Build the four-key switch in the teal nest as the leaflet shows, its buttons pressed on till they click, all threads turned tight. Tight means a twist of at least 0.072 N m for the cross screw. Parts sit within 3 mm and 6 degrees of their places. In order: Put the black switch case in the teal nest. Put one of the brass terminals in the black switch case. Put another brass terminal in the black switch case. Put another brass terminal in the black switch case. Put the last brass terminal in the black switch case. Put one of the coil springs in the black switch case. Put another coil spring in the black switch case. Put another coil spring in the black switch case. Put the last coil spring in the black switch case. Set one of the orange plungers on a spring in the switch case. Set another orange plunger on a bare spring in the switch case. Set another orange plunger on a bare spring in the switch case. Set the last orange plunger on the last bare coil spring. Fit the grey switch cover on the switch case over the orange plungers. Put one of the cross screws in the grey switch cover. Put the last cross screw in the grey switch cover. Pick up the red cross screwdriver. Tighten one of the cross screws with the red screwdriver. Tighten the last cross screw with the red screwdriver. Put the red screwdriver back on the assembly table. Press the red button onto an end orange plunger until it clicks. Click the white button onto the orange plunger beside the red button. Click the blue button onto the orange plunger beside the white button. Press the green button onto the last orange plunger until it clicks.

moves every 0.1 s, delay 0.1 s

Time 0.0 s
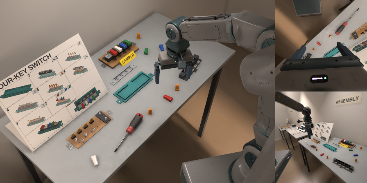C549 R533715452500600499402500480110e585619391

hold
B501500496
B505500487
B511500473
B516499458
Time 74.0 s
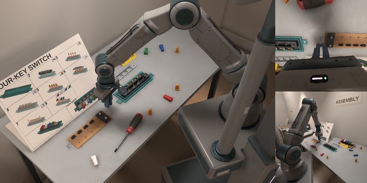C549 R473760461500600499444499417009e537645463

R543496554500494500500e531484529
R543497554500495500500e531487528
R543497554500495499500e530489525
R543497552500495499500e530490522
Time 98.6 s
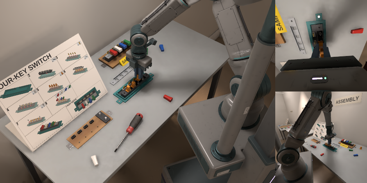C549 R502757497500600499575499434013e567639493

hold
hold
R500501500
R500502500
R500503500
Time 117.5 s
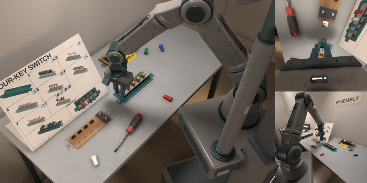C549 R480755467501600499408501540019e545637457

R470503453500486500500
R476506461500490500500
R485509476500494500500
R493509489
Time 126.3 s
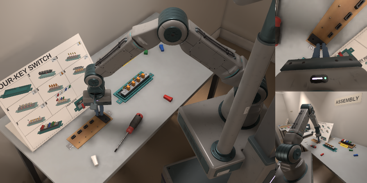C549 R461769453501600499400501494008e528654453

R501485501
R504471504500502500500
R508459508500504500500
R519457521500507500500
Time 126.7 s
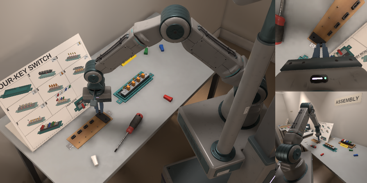C549 R461763454501600499400501495008e530650453

R530464535500510500500
R539478545500512500500
R543490548500512500500
R545499550500513499500
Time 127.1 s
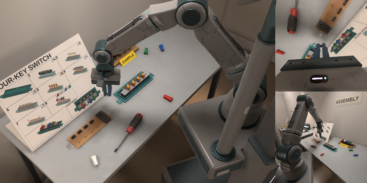C549 R472748466500600499400500508008e543639457

R545500551500514499500
R545500551500514499500
R545500551500513500500
R545503550500512500500
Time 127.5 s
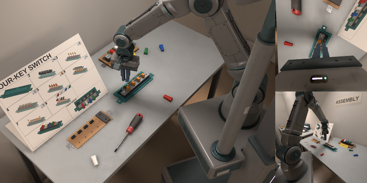C549 R491748486500600499404501527008e553632463

R543508548500511500500
R535518540500509500500
R525527529500506499500
R514527516501503499500
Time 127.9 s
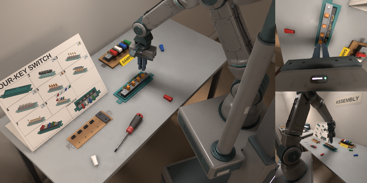C549 R508751504500600498409500542008e560631470

R506520506501502500500
R501509501
R500503500
hold
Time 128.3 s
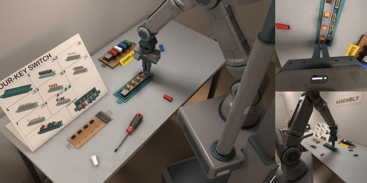C549 R512760509500600499411501545008e557634474

R500500500
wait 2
R500501500
R500502499
R500503499
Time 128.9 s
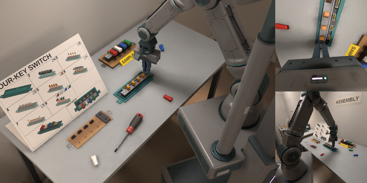C549 R512760509500600499411500545008e557634475

R500504500
R500506500
R500506500
R500506500
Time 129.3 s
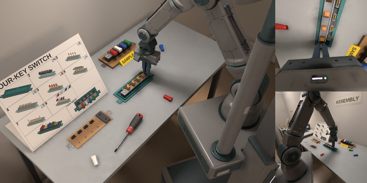C549 R512762509500600499411500545008e556635475

R500505500
hold
hold
R500500500
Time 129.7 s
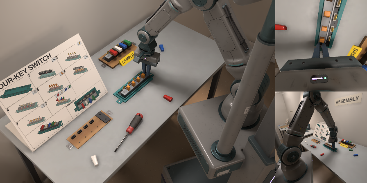C549 R512763509500600499411500545008e555636476

hold
hold
hold
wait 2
R500500500500500500507
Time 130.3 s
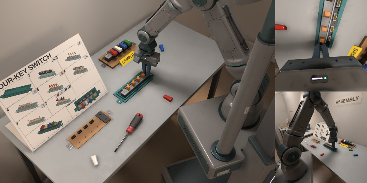C549 R512763509500600499411501545008e555636476

hold
hold
hold
R500496500
R500490500
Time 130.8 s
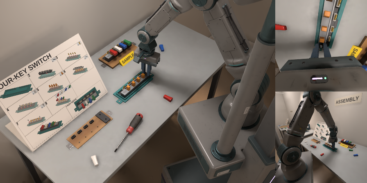C549 R512763509500600499411501545015e555636476

R500480495500500500535
R499469487
R496466473500501500500
R493472455500502500500
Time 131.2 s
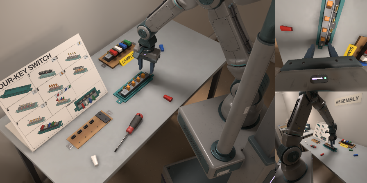C549 R511754505500600499411500545050e559632472

R491483441500502499500
R490492436500502499500
R490498435499502500500
R490500435499503500500
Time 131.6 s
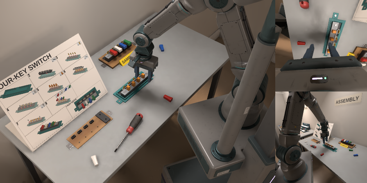C549 R507748482501600499412501548050e563626459

R490501434
R490504435500502500500
R491512443500502500500
R494523456
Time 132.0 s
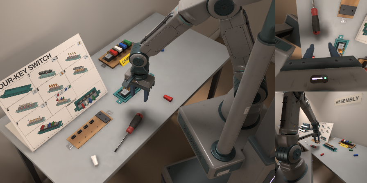C549 R503749456501600499414501550050e562625449

R496528472
R498523487
R500513496
R500506500
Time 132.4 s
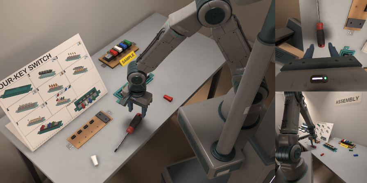C549 R501758446501600499414501551050e554629444

hold
R500500500500501500500
R500500500
hold
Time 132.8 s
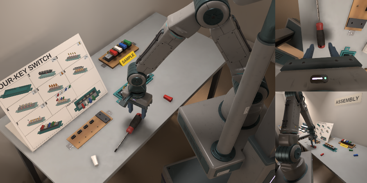C549 R501759446501600499414501552050e553630444

hold
R500510500
R501520500
R501527500
R500526500
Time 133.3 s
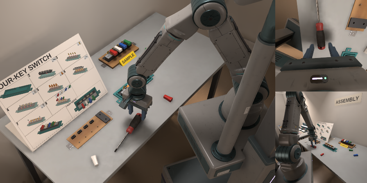C549 R501763446501600499415502552050e550632444

R500519499
R500511500
R500504500
hold
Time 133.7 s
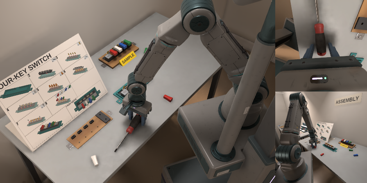C549 R501771446501600499415502552050e544636444

R500500500
R500500500500500501460
R500500500500500500460
R500500500500500500460
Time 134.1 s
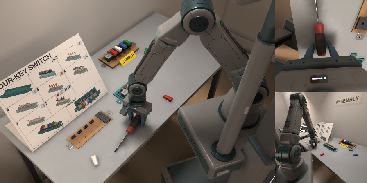C549 R501772446501600499415501552034e544636444

R500500500500500500490
R500500500500500500490
R500500500500500500490
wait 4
R500494500500498500500
R499487501501495500500
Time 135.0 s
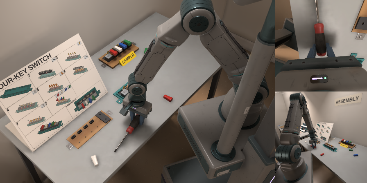C549 R501772446501600499414501552033e544636445

R494480502503485499500
R489476503505475498500
R483476505506466498500
R480478507508460499500
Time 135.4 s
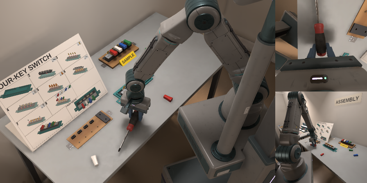C549 R499765446502600503406501534033e547634444

R477481508509458500500
R476484507509457502500
R476486506508457503500
R476488506507457504500
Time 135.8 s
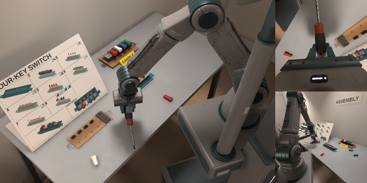C549 R490757449497599515403501476033e549632443

R475489505507457505500
R475490504506457507500
R476489503505458508500
R477489502504458508500
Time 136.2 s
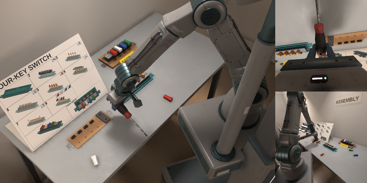C549 R480753452479596517435500424033e551631446

R476488502503457508500
R476489502502457509500e505505548
R476489501500458509500
R476490500498458508500
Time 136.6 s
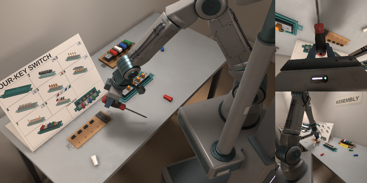C549 R470748452461592504490499401033e553631459

R474490499497458508500
R472491501496458509500
R473496502495461508500
R476503502495466506500
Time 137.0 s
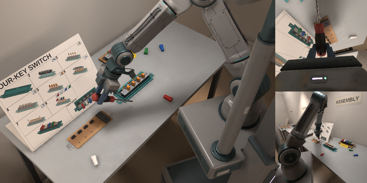C549 R459744452457587476547499412033e554645491

R485510500496477504500
R494512499498488502500
R499508498
R500503499500499500500
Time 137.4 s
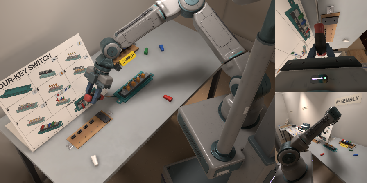C549 R452746453463582457575499433033e550668509

hold
R501500500
hold
hold
R504498504502500499508
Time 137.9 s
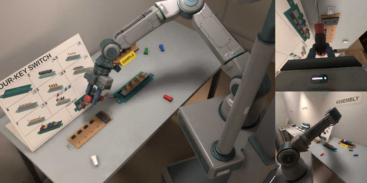C549 R452747452463582456575499434033e550668509

R507495508503500498500
R510490511506500496500
R512487514508499493500
R513485516509499492508
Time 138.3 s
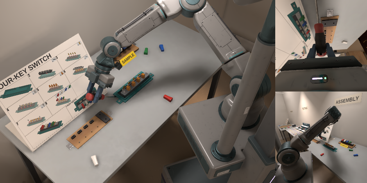C549 R454745454465584459575499434034e551665508

R514486517509500493500
R514487517509500493500
R515488517508500493508e505487493
R514489517508500492500e505489494
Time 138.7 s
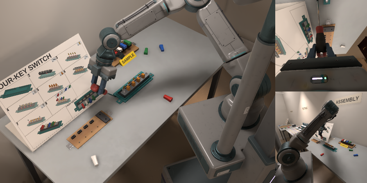C549 R460739461474592470576500435032e554657503

R515490518508500492500
R515491518509500492500
R516492519509500493500
R516494519509500493500
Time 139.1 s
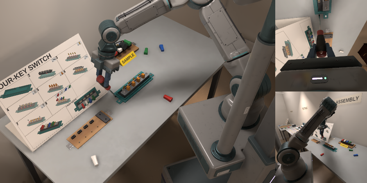C549 R466735468485597481576499435032e556652500

R516495519508500493500
R516497519508500493500
R516498518508500493500
R513500515507500494500
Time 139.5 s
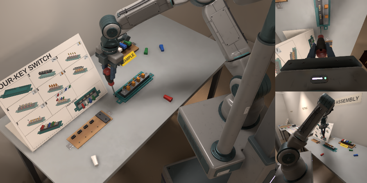C549 R472733476494599492575499434032e557648497

R509501510505500496500
R504501505503500498500
hold
R500501500
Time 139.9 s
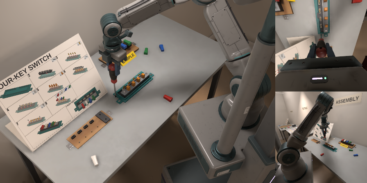C549 R476732480500600499575499434032e558646496

hold
hold
hold
R499501500500500500490
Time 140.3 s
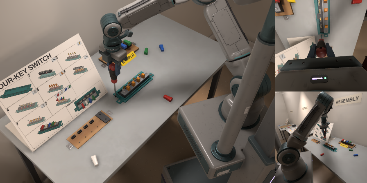C549 R477732480500600499575499434032e558646495

hold
hold
R500500499
R500494499
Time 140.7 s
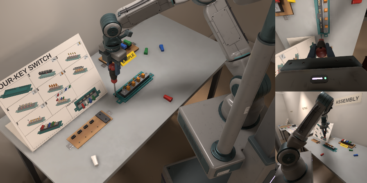C549 R476732480501600499575499434031e558646496

R500486499500498500500
R500475500500487500500
R500468500500473500500e507499504
R500465500500462500500e507502508
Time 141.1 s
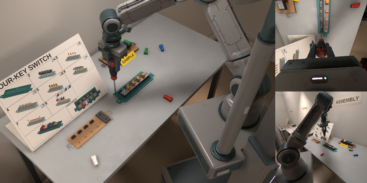C549 R476726480501600499583499444031e559645495

R502467500500456500500e506504509
R502470500500453500500e505504509
R503473500500452500500e504506509
R504475500500452500500e503506509
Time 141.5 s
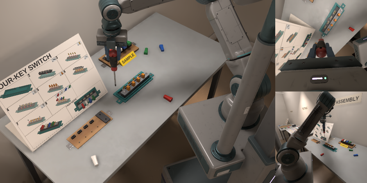C549 R477712480501600500600499503031e562646498

R505476500500452500500e504506510
R509478500500452500500e506506511
R513484501500452500500
R516498500500452500500
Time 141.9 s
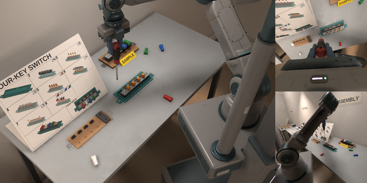C549 R480703480500600500576500565031e563648502

R515511500499453500500
R512523500499453500500e504523523
R507528500500453500500e499528523
R504530500500456500500
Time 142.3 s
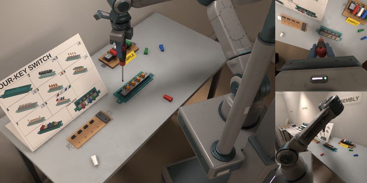C549 R485708480500600499519500598031e567654509

R502529499500463500500
R502524500500475500500
R501517500500487500500
R501509500500495500500
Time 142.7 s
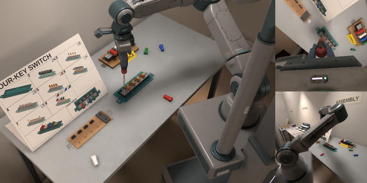C549 R486719480500600500473500596031e566664516

R500503500500498500500
R500500500
hold
hold
R500501500
